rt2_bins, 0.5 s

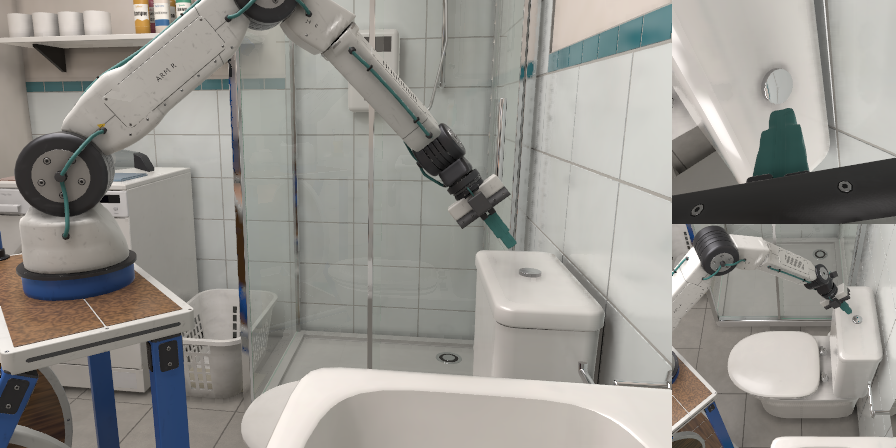R 940 -362 863, 37 -51 -77, 55 -55 63, 0. Camera 77 -977 1117, 58 79 -21, 81 -59 -1

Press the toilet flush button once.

0 151 106 116 129 129 127 255
